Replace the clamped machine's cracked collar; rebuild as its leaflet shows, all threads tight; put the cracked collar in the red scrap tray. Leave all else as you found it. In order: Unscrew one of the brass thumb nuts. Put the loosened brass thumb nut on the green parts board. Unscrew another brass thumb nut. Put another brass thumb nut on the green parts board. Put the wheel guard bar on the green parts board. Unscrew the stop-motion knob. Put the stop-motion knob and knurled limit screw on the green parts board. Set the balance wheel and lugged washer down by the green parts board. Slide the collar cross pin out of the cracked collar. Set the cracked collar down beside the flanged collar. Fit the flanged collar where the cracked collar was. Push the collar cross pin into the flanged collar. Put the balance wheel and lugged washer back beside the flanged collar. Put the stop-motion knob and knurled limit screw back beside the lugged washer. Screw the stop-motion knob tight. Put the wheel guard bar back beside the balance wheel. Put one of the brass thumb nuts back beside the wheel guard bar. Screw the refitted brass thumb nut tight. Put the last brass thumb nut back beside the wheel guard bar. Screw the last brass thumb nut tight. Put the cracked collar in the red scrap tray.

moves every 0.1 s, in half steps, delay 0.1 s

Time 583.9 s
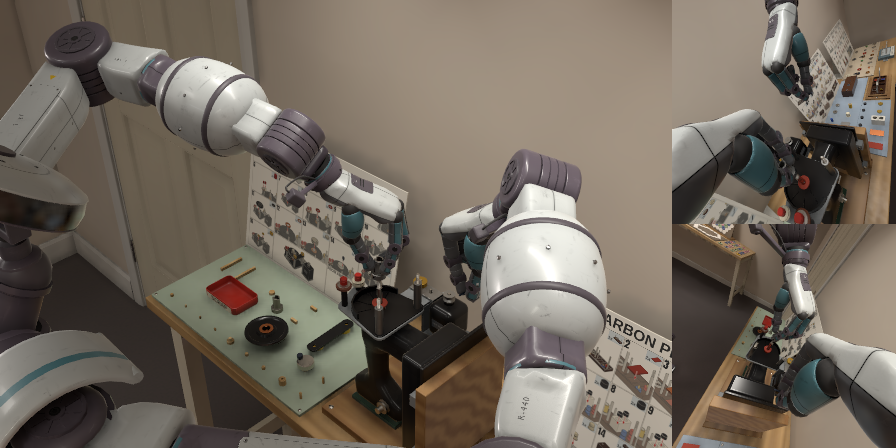C534 R542702507502600496450505586000t521549653i525568655m509555585e534675384 L507709536505600500400505494004t521454653i535429655m509431654e383645600

L500512500
L500512500
L500510500
L500512500
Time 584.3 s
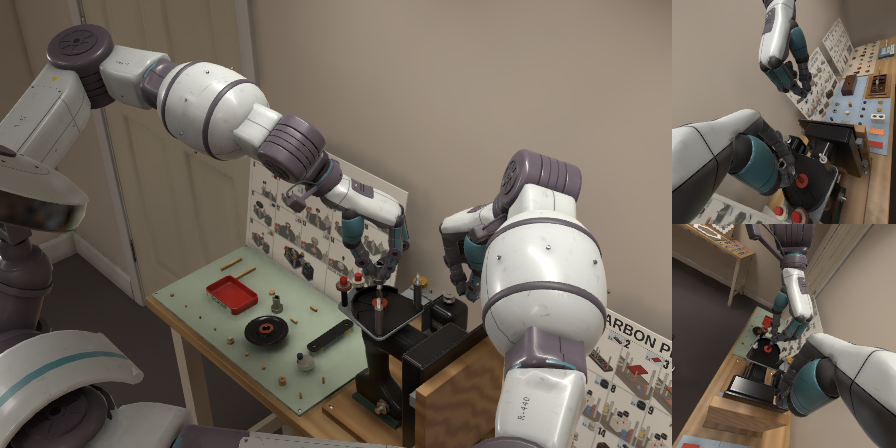C534 R542702507502600496450505586000t521549653i525568655m509555585e534675384 L507711536505600500400505494004t521454653i535429655m509431654e383646600

L500510500
L500512500
L500510500
L500512500
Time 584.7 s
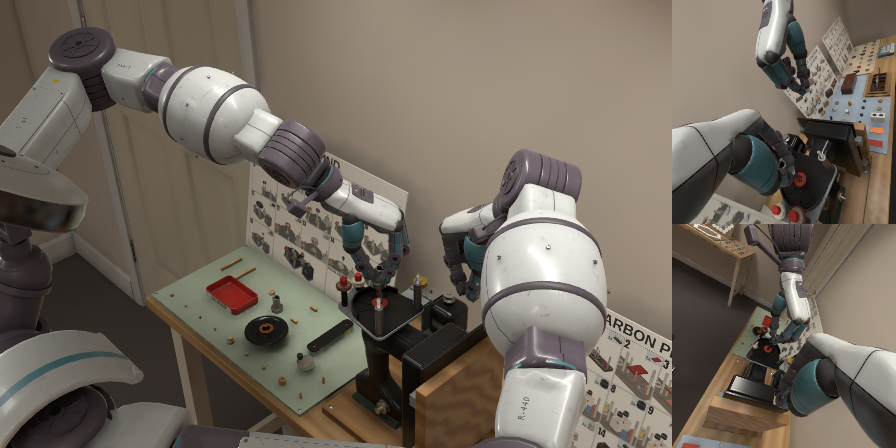C534 R542702507502600496450505586000t521549653i525568655m509555585e534675384 L507714536505600500400505494004t521454653i535429655m509431654e384648600

L500512500
Rt502503499 L500498500
hold
hold
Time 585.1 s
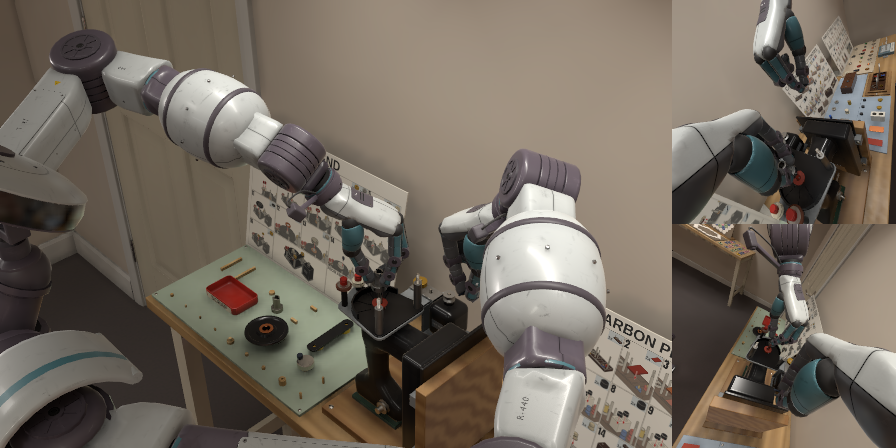C534 R542702507502600496450505586000t521549653i525568655m509555585e534675384 L507715536505600500400505494004t521454653i535429655m509431654e384649601

hold
hold
L500500500
L502502499
L502504499
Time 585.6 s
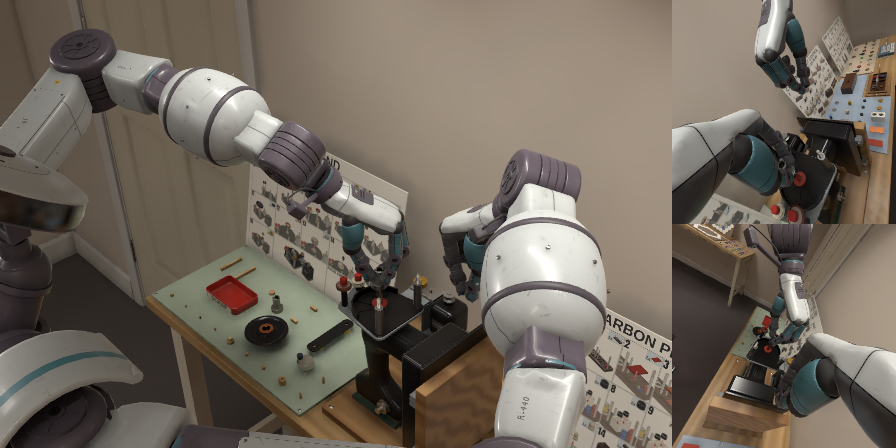C534 R542702507502600496450505586000t522548653i525568655m509555585e534675384 L507714536505600500400505494004t521454653i535429655m509431654e384648601

hold
L501502502
hold
L499502503
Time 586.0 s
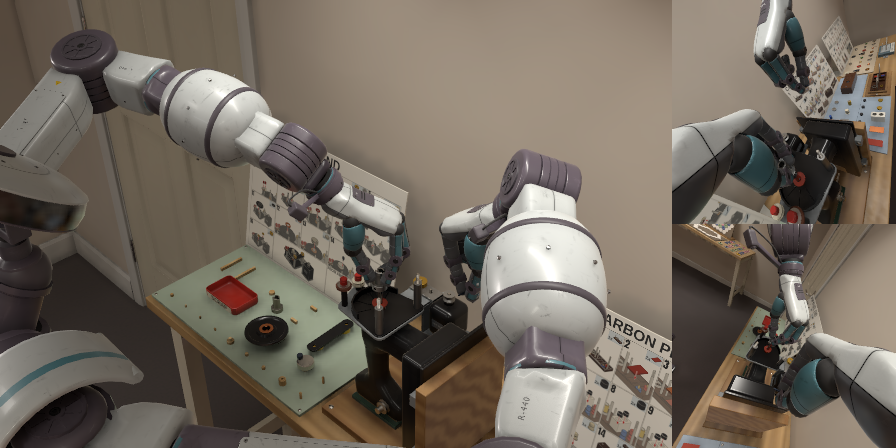C534 R542702507502600496450505586000t522548653i525568655m509555585e534675384 L507715536505600500400505494004t521454653i535429655m509431654e384649601

hold
L498502501
L498502501
hold
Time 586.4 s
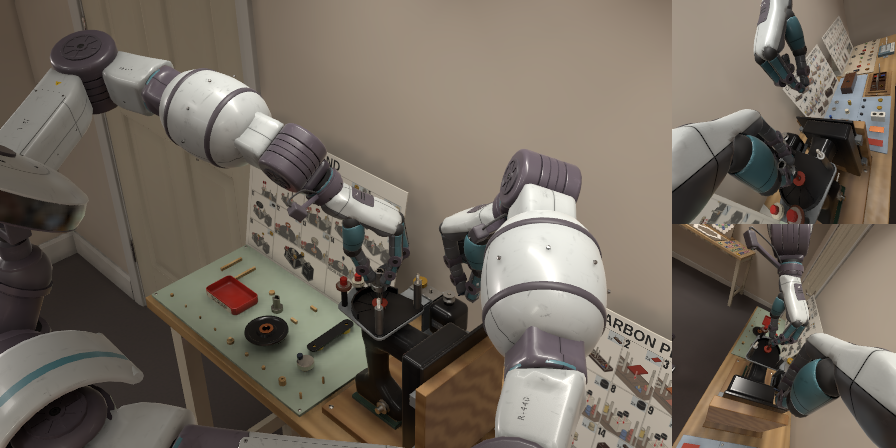C534 R542702507502600496450505586000t522548653i525568655m509555585e534675384 L507715536505600500400505494004t521454653i535429655m509431654e384649601

hold
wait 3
Rt500504499 L498502501
L498506501
L500510500
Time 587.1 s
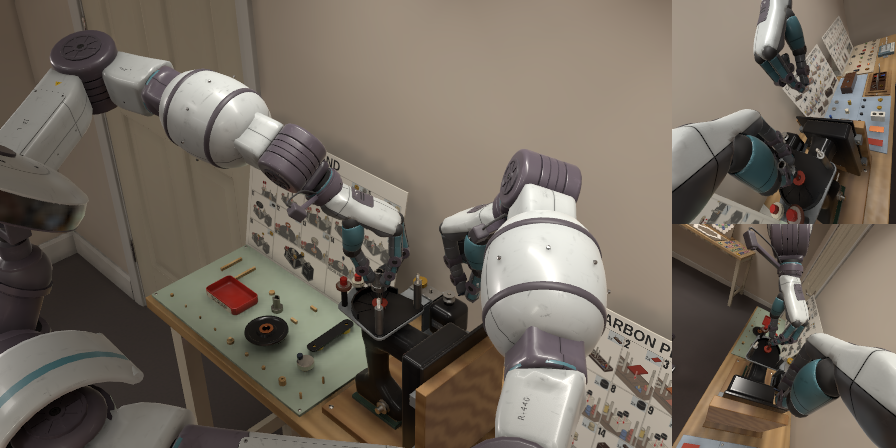C534 R542702507502600496450505586000t522548653i525568655m509555585e534675384 L507715536505600500400505494004t521454653i535429655m509431654e384649601

L500512500t501488496
L501512502t501487496i498508497
L499512503t501489497i498507498
L498512501i498508497
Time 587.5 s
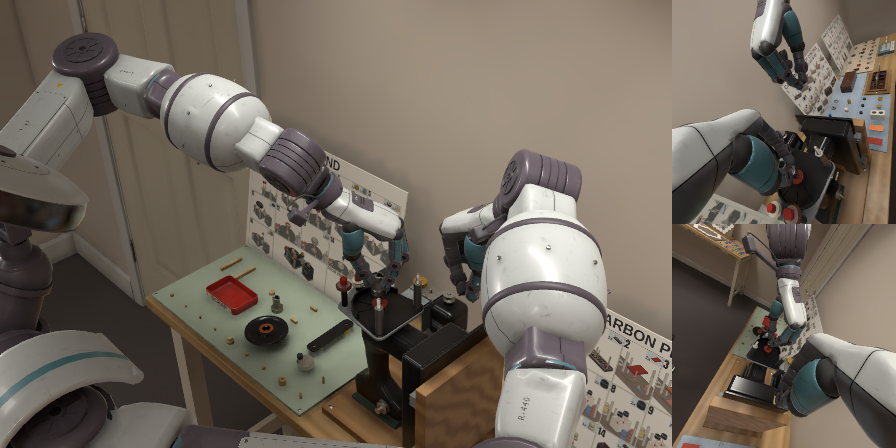C534 R542702507502600496450505586000t522549653i525568655m509555585e534675384 L507717536505600500400505494003t521454653i535429655m509431654e384650601

L498512501t501487496
L501512502t501486496i497510497m499505498
L501512502t501485495
L501512502
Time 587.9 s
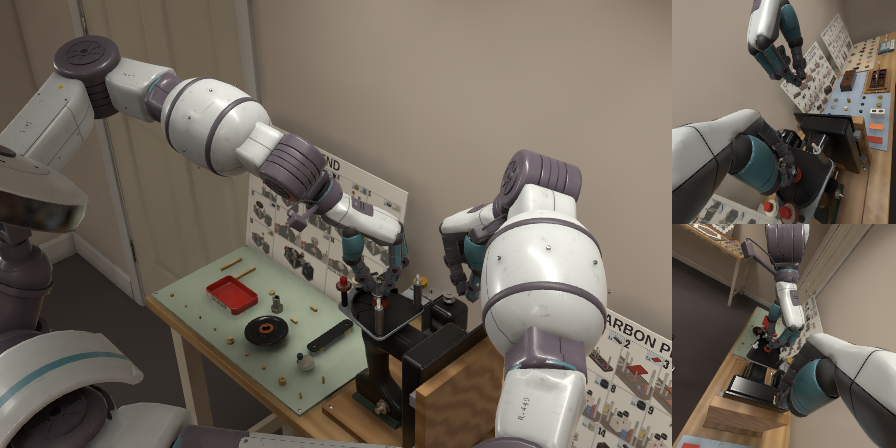C534 R542702507502600496450505586000t522549653i525568655m509555585e534675384 L507720536505600500400505494003t521454653i535429655m509431654e384652601

L499512503i498510496
L499512503
L501512502
L501510502
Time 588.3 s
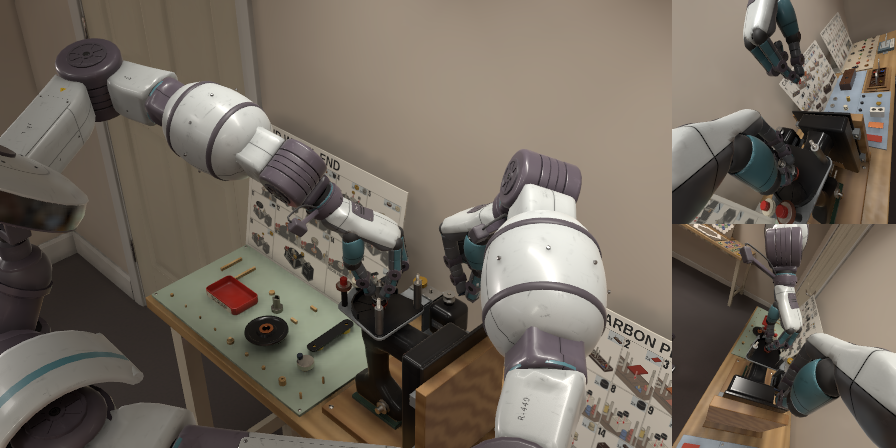C534 R542702507502600496450505586000t522549653i525568655m509555585e534675384 L507722536505600500400505494003t521453653i535429655m508431654e385653602

hold
L500500500
hold
hold
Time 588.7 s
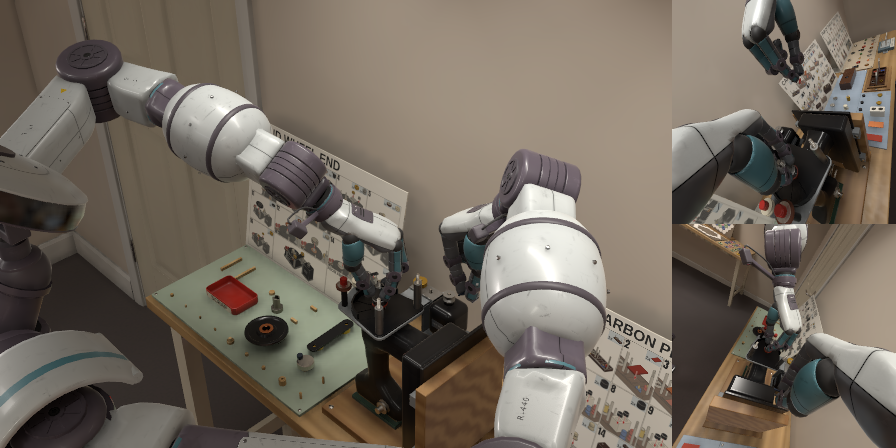C534 R542702507502600496450505586000t522549653i525568655m509555585e534675384 L507722536505600500400505494002t521453653i535429655m508431654e385654602

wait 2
Lt501493498i499505499m500503499
Lt500501500i500501500m500501500
Li500499500m500499500
hold
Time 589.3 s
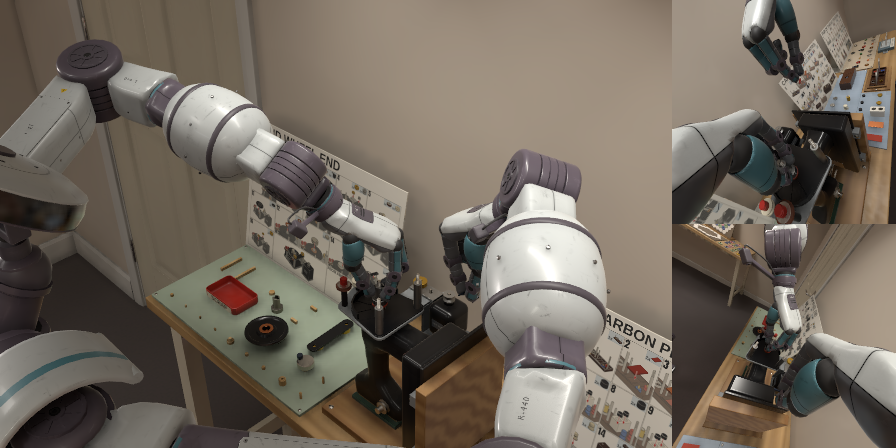C534 R542702507502600496450505586000t522549653i525568655m509555585e534675384 L507722536505600500400505494004t521454653i535429656m508431654e385654602

Lt500500499i500499500m500498500
Lt500501500i500499500
Lt500505500i499495499m500494500
Lt500509500i500491499m500490500
Lt501507500i498492499m500490500
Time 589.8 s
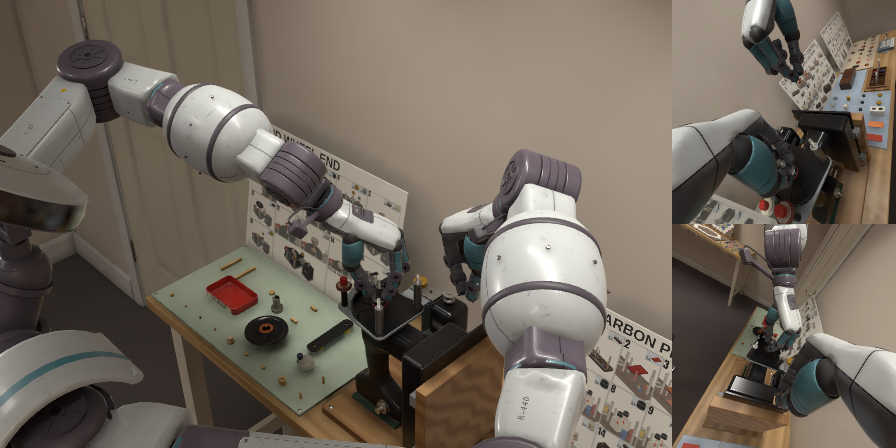C534 R542702507502600496450505586000t522549653i525568655m509555585e534675384 L507723536505600500400505494009t521457653i535426655m508428654e385654602

Li499497500m501496500
Li499501500
Rt499503499
hold
